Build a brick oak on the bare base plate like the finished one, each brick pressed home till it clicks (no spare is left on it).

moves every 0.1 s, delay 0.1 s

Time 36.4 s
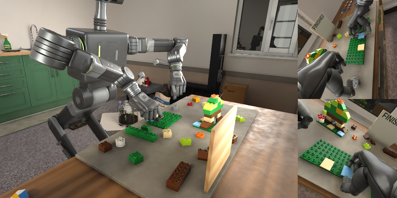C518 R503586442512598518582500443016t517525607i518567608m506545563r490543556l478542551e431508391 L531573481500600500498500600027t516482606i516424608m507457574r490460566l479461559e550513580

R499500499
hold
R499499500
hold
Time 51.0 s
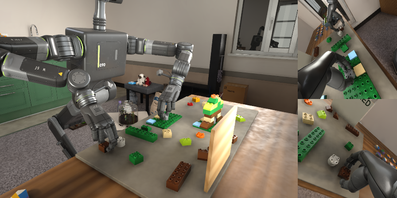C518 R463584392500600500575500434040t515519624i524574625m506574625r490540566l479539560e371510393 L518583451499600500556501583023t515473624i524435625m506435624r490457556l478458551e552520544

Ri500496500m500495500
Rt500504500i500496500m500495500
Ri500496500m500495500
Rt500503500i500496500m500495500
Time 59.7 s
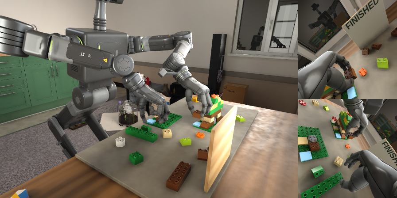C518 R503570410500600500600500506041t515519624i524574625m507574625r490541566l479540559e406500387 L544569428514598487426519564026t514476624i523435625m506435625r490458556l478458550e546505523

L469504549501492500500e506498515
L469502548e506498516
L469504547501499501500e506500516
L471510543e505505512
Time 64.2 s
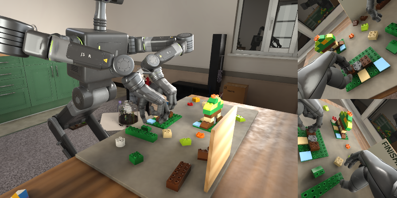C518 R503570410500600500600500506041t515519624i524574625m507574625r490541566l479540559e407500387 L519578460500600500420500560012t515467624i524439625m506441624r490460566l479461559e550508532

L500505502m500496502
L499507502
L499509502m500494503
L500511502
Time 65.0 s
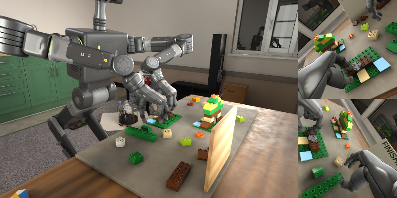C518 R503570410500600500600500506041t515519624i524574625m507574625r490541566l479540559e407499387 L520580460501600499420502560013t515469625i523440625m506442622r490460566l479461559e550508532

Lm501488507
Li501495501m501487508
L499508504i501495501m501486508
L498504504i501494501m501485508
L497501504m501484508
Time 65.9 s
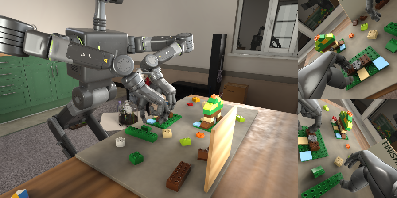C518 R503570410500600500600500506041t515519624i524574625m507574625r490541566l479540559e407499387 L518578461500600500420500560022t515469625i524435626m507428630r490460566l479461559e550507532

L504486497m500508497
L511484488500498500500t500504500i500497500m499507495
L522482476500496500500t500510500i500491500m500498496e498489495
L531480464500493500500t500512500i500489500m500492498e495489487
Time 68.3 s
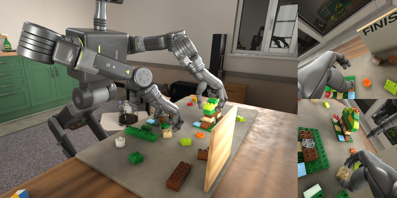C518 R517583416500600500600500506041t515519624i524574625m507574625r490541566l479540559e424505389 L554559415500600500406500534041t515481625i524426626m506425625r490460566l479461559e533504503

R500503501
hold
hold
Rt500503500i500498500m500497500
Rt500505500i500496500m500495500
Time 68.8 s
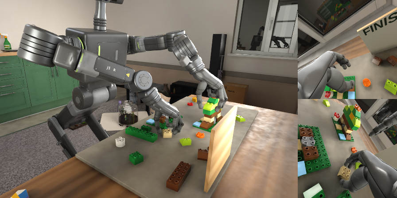C518 R517584416500600500600500506040t515519624i524574625m507574625r490541566l479540559e424505389 L554559415500600500406500534041t515481625i524426626m506425625r490460566l479461559e533504503

Ri500496500
Rt500504500i500496500m500495500
Rt500504500i500496500m500495500
Rt500504500i500496500m500495500
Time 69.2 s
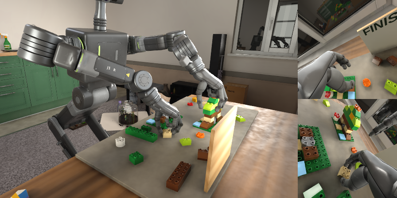C518 R517584416500600500600500506030t515524624i524569625m507568625r490541566l479540559e424505389 L554559415500600500406500534041t515481625i524426626m506425625r490460566l479461559e533504503

Rt500499500i500496500m500501500
Rt500507499i500498500m500497499
Rt502520494i499493498m499491496r500500497l500500498
Rt503532489i498487496m499485494
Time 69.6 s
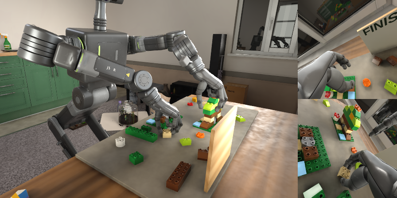C518 R517584416500600500600500506027t515525624i524567625m506567625r490541566l479540559e424505389 L554559415500600500406500534041t515481625i524426626m506425625r490460566l479461559e533504503

Rt504533487i498485495m499483493r500500497l501500497
Rt503532488i498483495m499482493r500500497
Rl501501498
Rr500500497l500500498
Rt503533487m500483493r500500497l500500498
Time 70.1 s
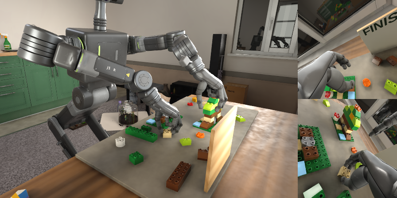C518 R517584416500600500600500506025t515526624i523567625m506566625r490541562l479540555e424505389 L554559415500600500406500534041t515481625i524426626m506425625r490460566l479461559e533504503

hold
R499496502r500501497l500501498
R499490502500501500500
R499484507500504500500
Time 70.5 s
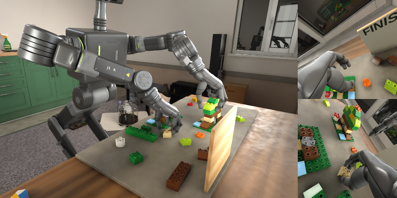C518 R517584416500600500600500506025t515526624i524567625m507567625r490541558l479541553e424505389 L554559415500600500406500534041t515481625i524426626m506425625r490460566l479461559e533504503

R497480515500510501500r500501498l500501498e503489502
R495481522499514501500e507491503
R495484525499517500500e509494503
R495487527500518500500e513497504
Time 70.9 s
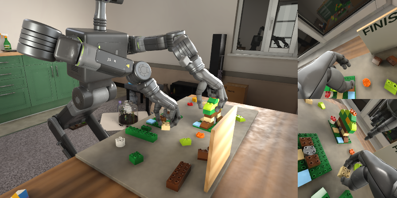C518 R515577422499600500600501492025t515526624i524567625m507567625r490542556l478542551e426502389 L554559415500600500406500534041t515481625i524426626m506425625r490460566l479461559e534504503

R496487527500519500500e519496507
R497487528500519499500
R498487530500519499500
R498491531500518500500
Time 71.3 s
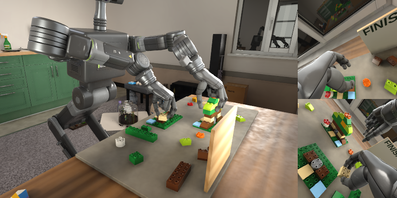C518 R514572432501600500594500466025t515526624i524567625m507567625r490542556l478542551e434500392 L554559415500600500406500534041t515481625i524426626m506425625r490460566l479461559e533504503

R498496531500517500500
R498503526500516501500
R498509519500512501500e525505513
R499512510500508500500e517505510
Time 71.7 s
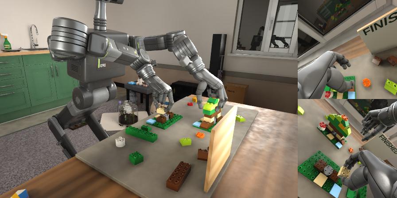C518 R514571443500600500584500445025t515526624i524567625m507567625r490542556l478542551e446501398 L554559415500600500406500534041t515481625i524426626m506425625r490460566l479461559e533504503

R499510504500505500500e509505505
R500505502
R499503501500501500500
hold
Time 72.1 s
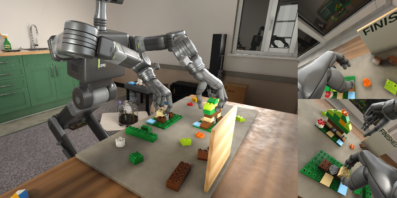C518 R513575445500600500580500440025t515526624i524567625m507567625r490542556l478542551e448502399 L554559415500600500406500534041t515481625i524426626m506425625r490460566l479461559e533504503

hold
hold
R500500500
R500502500
R500504500
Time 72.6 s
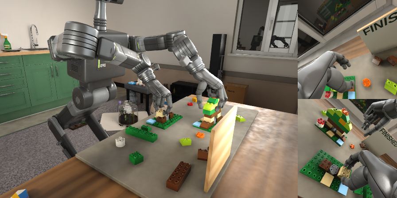C518 R513576444500600500580500440025t515526624i524567625m507567625r490542556l478542551e448503399 L554559415500600500406500534041t515481625i524426626m506425625r490460566l479461559e533504503

R500505500
R500505501
R499506501
R499509501
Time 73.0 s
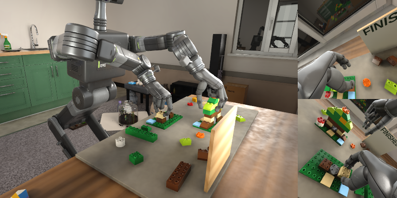C518 R514577444500600500580500440025t515526624i524567625m507567625r490542556l478542551e448504399 L554559415500600500406500534041t515481625i524426626m506425625r490460566l479461559e533504503

R499511500
hold
hold
hold
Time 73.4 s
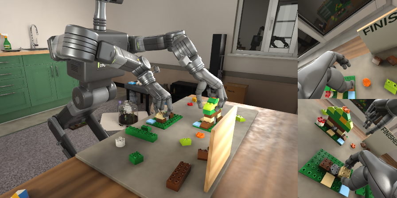C518 R514578444501600500580499440025t515526624i524566625m507566625r490542556l478542551e448505399 L554559415500600500406500534041t515481625i524426626m506425625r490460566l479461559e533504503

R499504501t502518495i499492498m499492497
R499500501t500501500i500500501m500500501
R499499501t500499500i500501500m500501500
R499497501t500499500i500502500m500502500 L499498501499499500500
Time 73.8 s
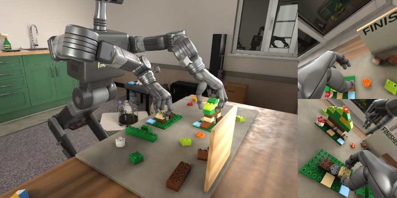C518 R514578444500600500580500440029t514524624i524567626m507567626r490542556l478542551e448505399 L554559415500600500406500534041t515481625i524426626m506425625r490460566l479461559e533504503

R498492501500499500500t500499499i500502499m500502499 L499501498497498501500
R497485499500497500500t500498500i500503500m500502500 L498505494494496502500
R490480490499490500500t500494500i500506500m500506500r500500503l500499503e476485488 L497511487489494503500
R480480479499482500500t500495500r500499504e455485479 L497515480484491504500
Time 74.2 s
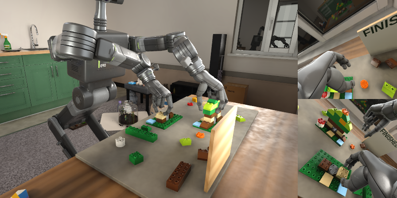C518 R512573443500600500583500445035t514521624i524571625m507571625r490542557l478541551e444502397 L554562412498600492404500529041t515481625i524426626m506425625r490460566l479461559e533506503

R471483469500473500500t500497500r500498508l501498506e432487473 L498519472479488505500e494533492
R465487464501467501500l500499504 L498522468476486505500e491541490
R465491464500465501500l500500503 L499523468476486504500
R467496466500465500500t501501500r500500502l500500502e428496492 L500521471478487502500
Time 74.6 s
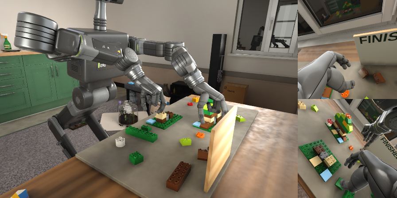C518 R499568429499600500599501483042t514518624i524575625m507575625r490540564l478540557e414498388 L553570398495592462401500511041t515481625i524426626m506425625r490460566l479461559e530519499

R473500472500468500500r500500502e446495498 L500515479484490501500
R479502475500471500500 L500510487489494500500
R481504478500473500500l500500501 L500507492493496500500
R482501476500474500500e473517500 L501505495495498500500
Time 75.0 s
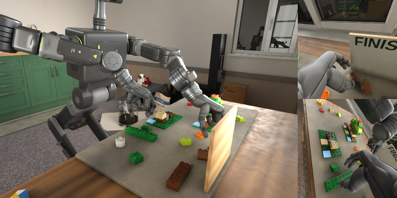C518 R490569418500600500597500524041t515519624i524575625m507575625r490540566l478540558e396497388 L553575390499584446400499501041t515481625i524426626m506425625r490460566l479461559e524525495

R480497476500475500500e475524500 L500503498497499499500
R477496474500474500500l501499501e479525501 L500502500
R474499469500470500500e484522501 L499501500499499500500
R474505469500470500500
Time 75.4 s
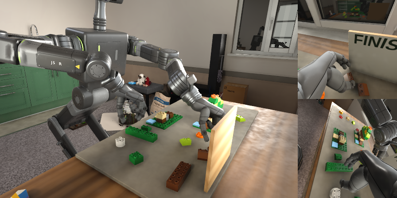C518 R481569406500600500582500557041t515519624i524575625m507575625r490540566l479539560e387506388 L554576389500583444400500500041t515481625i524426626m506425625r490460566l479461559e523526495

R480514476500475500500
R489515486500482500500
R495514495499489500500
R498509499499494500500
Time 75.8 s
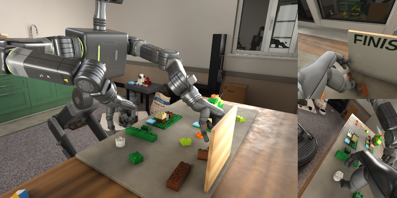C518 R475575399500600501564499577041t515519624i524575625m507575625r490540566l479539560e387510388 L553577389500583444400500499041t515481625i524426626m506425625r490460566l479461559e524526495

R499505501
hold
hold
hold
L500504502
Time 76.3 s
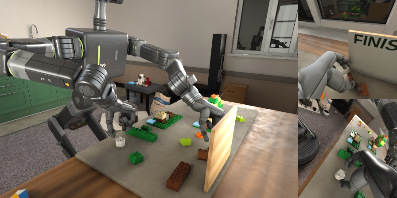C518 R475576399500600500562500578041t515519624i524575625m507575625r490540566l479539560e388511388 L553577389500583444400500499041t515481625i524426626m506425625r490460566l479461559e524526495

L499509501
R500499501 L499514501
L499515501
L500513502
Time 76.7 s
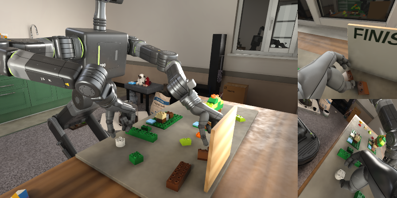C518 R475576399500600500562500578041t515519624i524575625m507575625r490540566l479539560e388511388 L553582389500583444400500499041t515481625i524426626m506425625r490460566l479461559e522529494

L500509502
hold
hold
hold
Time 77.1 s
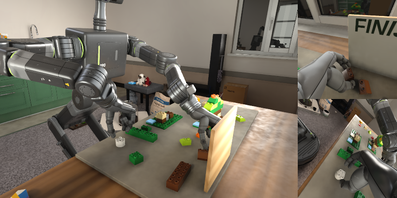C518 R475576399500600500562500578041t515519624i524575625m507575625r490540566l479539560e388511388 L553585389500583444400500499041t515481625i524426626m506425625r490460566l479461559e521531494

Lt500493500i500506500m500505500
L499499501
Lt500493499i500507499m500505500
Lt500494499i499507499m500505500
Lt500499500i499502500m500505500
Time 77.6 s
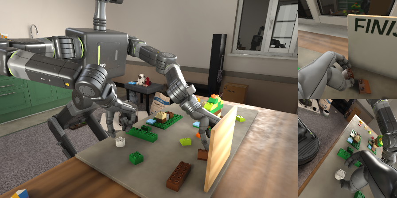C518 R475576399500600500562500578041t515519624i524575625m507575625r490540566l479539560e388511388 L553585389500583444400500499029t514475624i524432625m506431625r490460566l479461559e521531494

Lm500501500
Lt502486496i499506498m500505498r500500499l500500499
Lt503473491i499512496m499510496r500500497l500500497
Lt504466487i498517495m499514494l501500497
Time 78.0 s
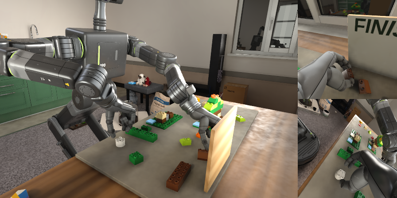C518 R475576399500600500562500578041t515519624i524575625m507575625r490540566l479539560e388511388 L553585389500583444400500499027t515474624i524432625m506432625r490460565l478461558e521531494

Li498517495m499515494r500500497
Li498518494m500516493r500500497l501499498
Ll501499498
Lr500500497l500500498
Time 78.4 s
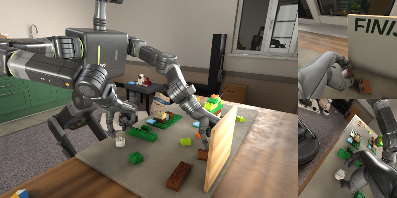C518 R475576399500600500562500578041t515519624i524575625m507575625r490540566l479539560e388511388 L553585389500583444400500499026t515473624i524433625m507432625r490460561l479460555e521531494

Lt503468487l500500498
Li497517495m498515494r500499497l500500498
L500497502
L499491503r500499498l500499498
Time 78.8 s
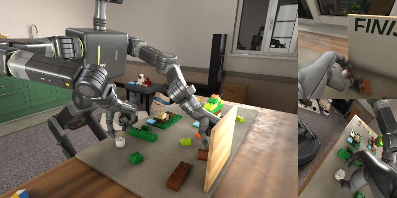C518 R475576399500600500562500578041t515519624i524575625m507575625r490540566l479539560e388511388 L553585389500583444400500499026t514473624i524433625m506432625r490459558l479460553e521531494

L498484505500501500500
L492479514500503500500
L486477527500506500500i498518494r499499499l500499499e535487530
L479477538499509500500e541485541
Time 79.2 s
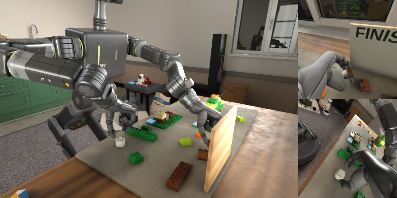C518 R475576399500600500562500578041t515519624i524575625m507575625r490540566l479539560e388511388 L550578394498583444400500503026t514473624i524433625m506432625r490459557l478459551e530527501

L475478545500511500500e538486545
L473480549500512500500e533489546
L473483551500513500500e529491547
L476490554500514500500e526493550
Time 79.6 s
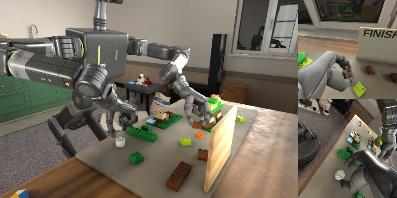C518 R475576399500600500562500578041t515519624i524575625m507575625r490540566l479539560e388511388 L540570412490582444402501519025t514473624i524433625m506432625r490458556l478458551e544522519

L480497556501515501500e522496553
L486500558501515501500e518497558
L491500559500515501500e514496562
L492499560500515500500e510495564
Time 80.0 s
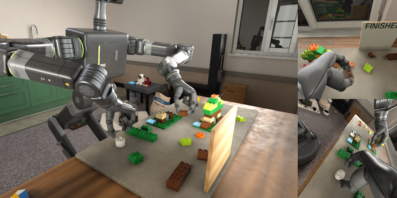C518 R475576399500600500562500578041t515519624i524575625m507575625r490540566l479539560e388511388 L534569435479583448407500538025t514473624i524433625m506432625r490458556l478458551e552521542

L491498559500514500500e506494563
L490503557501513501500e501496561
L490510553501512501500e496500557
L492519540500510500500e494506543
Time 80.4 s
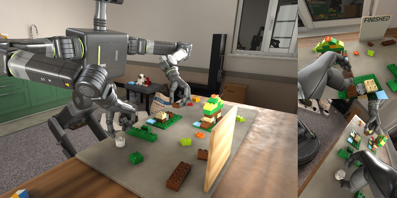C518 R475576399500600500562500578041t515519624i524575625m507575625r490540566l479539560e388511388 L530570458470583453416500554025t514473624i524433625m506432625r490458556l478458551e553519567

L495526526500507500500e494510527
L497524512500505501500
R500499500500499500500 L499515505
L500508502500502500500
